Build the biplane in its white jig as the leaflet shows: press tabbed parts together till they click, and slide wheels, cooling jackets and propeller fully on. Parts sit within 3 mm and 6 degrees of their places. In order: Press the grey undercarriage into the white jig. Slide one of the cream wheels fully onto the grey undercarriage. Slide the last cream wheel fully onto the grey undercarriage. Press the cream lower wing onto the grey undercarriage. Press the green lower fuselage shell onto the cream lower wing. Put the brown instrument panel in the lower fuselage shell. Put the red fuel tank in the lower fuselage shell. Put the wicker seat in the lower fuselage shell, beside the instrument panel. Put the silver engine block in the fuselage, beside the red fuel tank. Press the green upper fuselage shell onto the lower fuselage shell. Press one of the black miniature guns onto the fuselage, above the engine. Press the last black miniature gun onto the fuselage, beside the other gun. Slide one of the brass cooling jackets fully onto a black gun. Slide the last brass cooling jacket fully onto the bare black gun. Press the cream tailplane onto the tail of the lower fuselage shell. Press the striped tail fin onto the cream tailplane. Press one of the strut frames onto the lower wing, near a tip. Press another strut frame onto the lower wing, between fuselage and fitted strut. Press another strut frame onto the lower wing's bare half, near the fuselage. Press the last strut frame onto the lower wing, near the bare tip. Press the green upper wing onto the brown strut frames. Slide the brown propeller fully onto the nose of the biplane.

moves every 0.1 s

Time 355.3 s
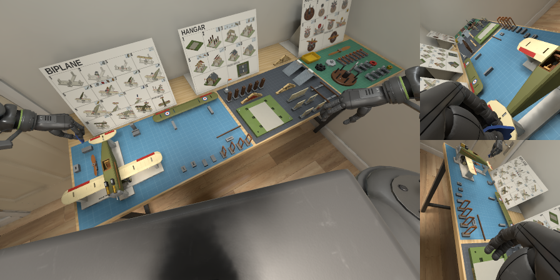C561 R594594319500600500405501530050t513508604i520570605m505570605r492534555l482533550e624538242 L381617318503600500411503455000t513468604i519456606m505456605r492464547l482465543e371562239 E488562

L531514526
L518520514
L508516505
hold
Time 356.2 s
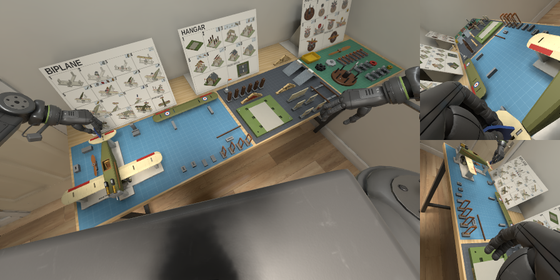C561 R594594318500600500405501530050t513508604i520570605m505570605r492534555l482533550e624538242 L389623325503600501411503455000t513468604i519456606m505456605r492464547l482465543e373566245 E488562

L499503498503499498500
L499503498503499498500
hold
L500501499
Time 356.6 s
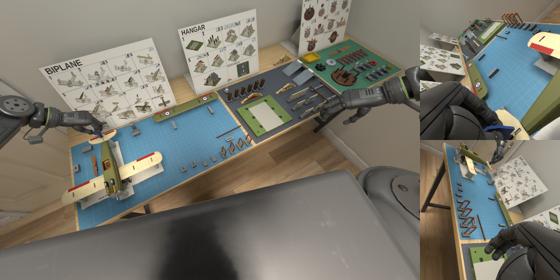C561 R594594318500600500405501530050t513508604i520570605m505570605r492534555l482533550e624538242 L389624325505600504411506455000t513468604i519456606m505456605r492464547l482465543e373566244 E488562

L500502500
L501504499
L501504499
L500503499
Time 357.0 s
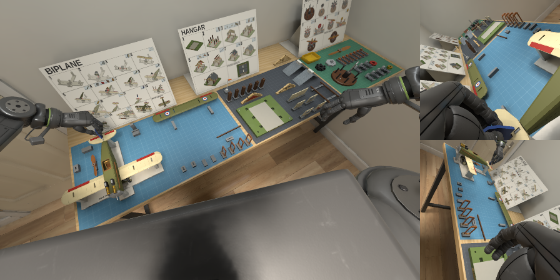C561 R594594318500600500405501530050t513508604i520570605m505570605r492534555l482533550e624538242 L389625325505600504411506454000t513468604i519456606m505456605r492464547l482465543e373567244 E488562

hold
hold
Lt500491497i499506497r500499500
hold
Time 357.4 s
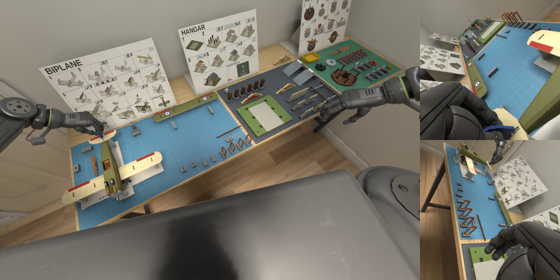C561 R594594318500600500405501530050t513508604i520570605m505570605r492534555l482533550e624538242 L389626325505600504411506454000t513468604i519456606m505456605r492464547l482465543e373567244 E488562

hold
hold
hold
hold
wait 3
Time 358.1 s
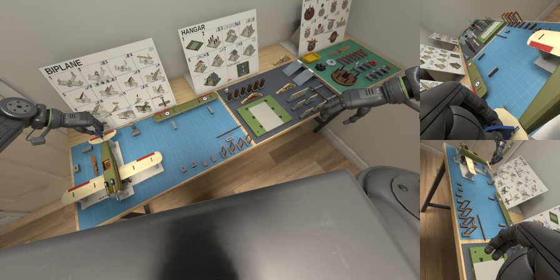C561 R594594318500600500405501530050t513508604i520570605m505570605r492534555l482533550e624538242 L389626325505600504411506454000t512468604i520456605m505456606r492464547l482465543e373567244 E488562

hold
hold
hold
hold
hold
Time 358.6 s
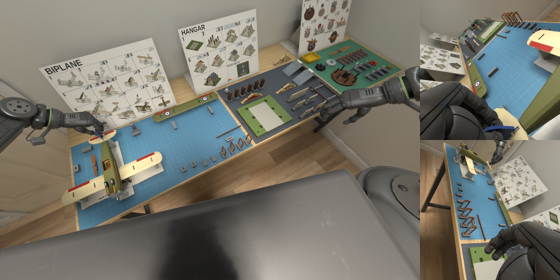C561 R594594318500600500405501530050t513508604i520570605m505570605r492534555l482533550e624538242 L389626325505600504411506454000t512468604i520456605m505456606r492464547l482465543e373567244 E488562

hold
Lt501491497i499505498m499506497
hold
hold
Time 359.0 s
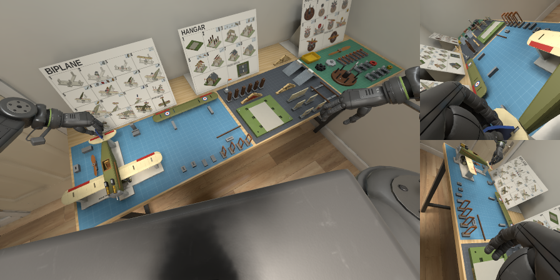C561 R594594318500600500405501530050t513508604i520570605m505570605r492534555l482533550e624538242 L389626325505600504411506454000t512468604i520456605m505456605r492464547l482465543e373567244 E488562

hold
hold
hold
hold
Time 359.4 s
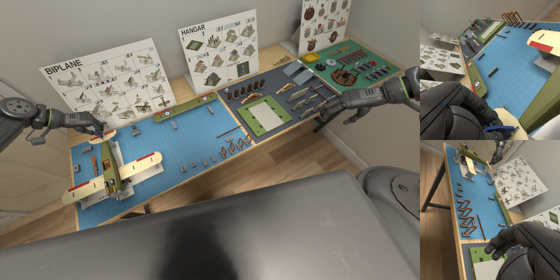C561 R594594318500600500405501530050t513508604i520570605m505570605r492534555l482533550e624538242 L389626325505600504411506454000t512468604i520456605m504456605r492464547l482465543e373567244 E488562

hold
hold
hold
hold
hold
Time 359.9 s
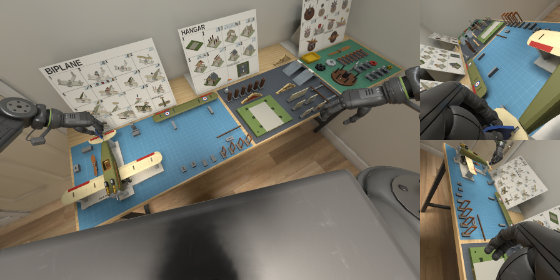C561 R594594318500600500405501530050t513508604i520570605m505570605r492534555l482533550e624538242 L389626325505600504411506454000t512468604i520456605m504456605r492464547l482465543e373567244 E488562

hold
hold
hold
hold
hold
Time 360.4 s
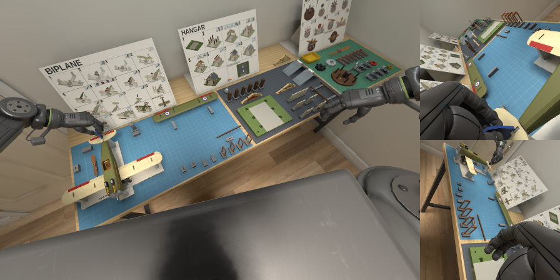C561 R594594318500600500405501530050t513508604i520570605m505570605r492534555l482533550e624538242 L389626325505600504411506454000t512468604i520456605m504456605r492464547l482465543e373567244 E488562

hold
hold
hold
hold
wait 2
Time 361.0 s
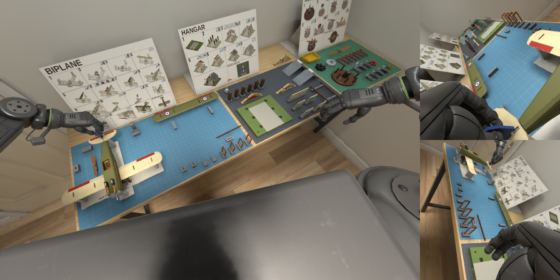C561 R594594318500600500405501530050t513508604i520570605m505570605r492534555l482533550e624538242 L389626325505600504411506454000t512468604i520456605m504456605r492464547l482465543e373567244 E488562

hold
hold
hold
hold
hold
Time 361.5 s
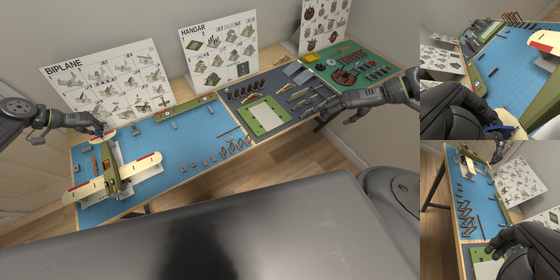C561 R594594318500600500405501530050t513508604i520570605m505570605r492534555l482533550e624538242 L389626325505600504411506454000t512468604i520456605m504456605r492464547l482465543e373567244 E488562

hold
hold
hold
hold
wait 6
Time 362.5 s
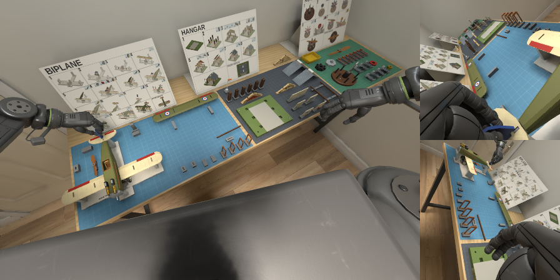C561 R594594318500600500405501530050t513508604i520570605m505570605r492534555l482533550e624538242 L389626325505600504411506454000t512468604i520456605m504456605r492464547l482465543e373567244 E488562

hold
hold
hold
hold
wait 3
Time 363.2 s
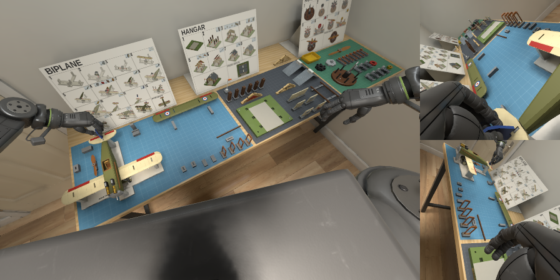C561 R594594318500600500405501530050t513508604i520570605m505570605r492534555l482533550e624538242 L389626325505600504411506454000t512468604i520456605m504456605r492464547l482465543e373567244 E488562

hold
hold
hold
Li499506498m500507496
hold
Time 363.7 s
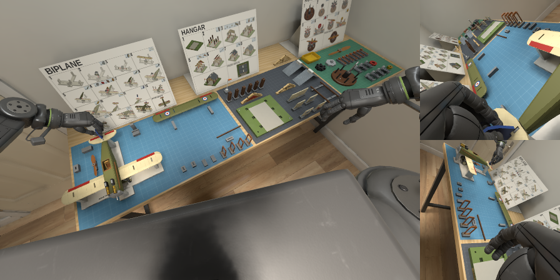C561 R594594318500600500405501530050t513508604i520570605m505570605r492534555l482533550e624538242 L389626325505600504411506454000t513468604i520456605m505456605r492464547l482465543e373567244 E488562

hold
Lt501486495i498508497m500508496
Lt503474488i496514494m499514492r500501501l500501501
Lt506463477i494520489m498520487
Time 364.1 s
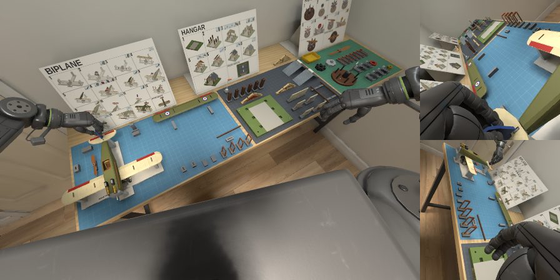C561 R594594318500600500405501530050t513508604i520570605m505570605r492534555l482533550e624538242 L389626325505600504411506454000t513468604i521457605m506457605r492464548l482465543e373567244 E488562

L500500499t506462475i494520488m498520486
L501502498502499502500t506462475i494520488m497520486r500499499l500499499
L502504498503499503500
L501505498i494521488
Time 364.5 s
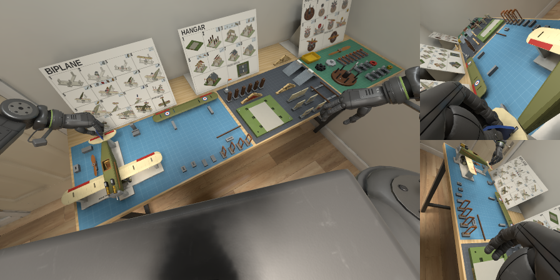C561 R594594318500600500405501530050t513508604i520570605m505570605r492534555l482533550e624538242 L389626325504600505411506454000t513467604i520457605m505457605r492464547l481465543e373567243 E488562

L500504498501500502500
L500503499
L500504499
L500505499
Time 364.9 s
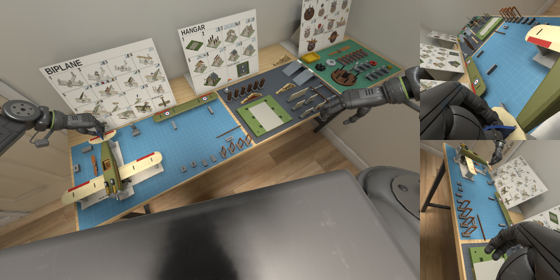C561 R594594319500600500405500530050t513508604i520570605m505570605r492534555l482533550e624538242 L389627325502600506411505454000t513467604i520457605m506457605r492464547l481465543e373567243 E488562

L500506499
L500507499
L500509499500500500500
L499510499
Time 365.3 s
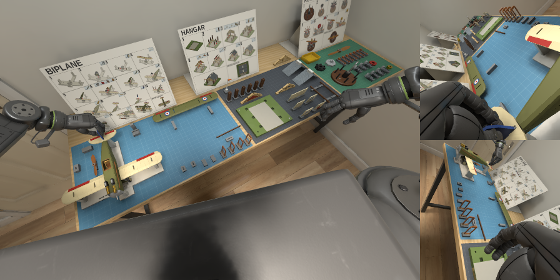C561 R594594319500600500405500530050t513508604i520570605m505570605r492534555l482533550e624538243 L389628326502600507411505454000t512467604i520457605m506457605r492464547l481465543e373567244 E488562

L499510499
hold
L500510499
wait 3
L500507499
L500505499
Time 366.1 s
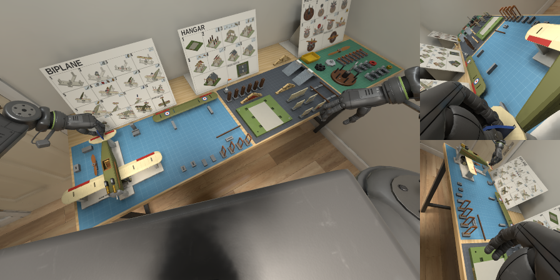C561 R594594319500600500405500530050t513508604i520570605m505570605r492534555l482533550e624538243 L389628326502600507412505454000t512467604i520457605m506457605r492464547l481465543e373568244 E488562

L500503499
L500501499
L500499499
L500497499
